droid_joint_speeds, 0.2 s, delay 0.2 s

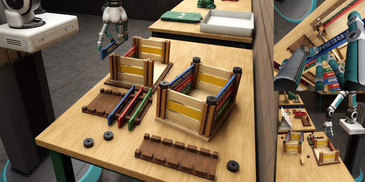R joints -20 5 133 0 42 20, 408 126 214, 0 0 -100, 100 1 0, 4, tips 0 -10 146, 95 -31 143, 6 8 147, -5 8 147, -91 -30 144. Torso joints 723. Base. Camera 866 -762 558, -32 80 -51, 93 38 0

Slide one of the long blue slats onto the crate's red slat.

[-0.55, 0.23, -0.26, 0.00, 0.02, 0.55, 0.95, 0.000, 0.000, 0.000, 0.000, 0.000, 0.000, 0.000, 0.000, 0.000, 0.000, 0.000, 0.000, 0.000, 0.000, 0.000, 0.000, 0.000, 0.000, 0.00]
